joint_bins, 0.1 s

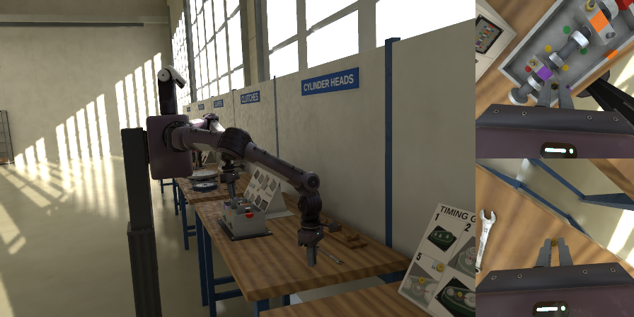R joints 87 64 -123 67 -56 12 -31, 466 -530 42, 0 0 -100, -79 -61 0, 12. L joints 100 38 -113 129 -67 -9 129, 352 98 158, 8 -9 -99, -75 -66 0, 12. Torso joints 815. Base. Camera -65 -1566 579, 26 96 -13, 96 -27 -6

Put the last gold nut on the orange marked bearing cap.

128 128 128 128 128 128 128 0 128 128 128 128 128 128 128 0 128 128 128 128
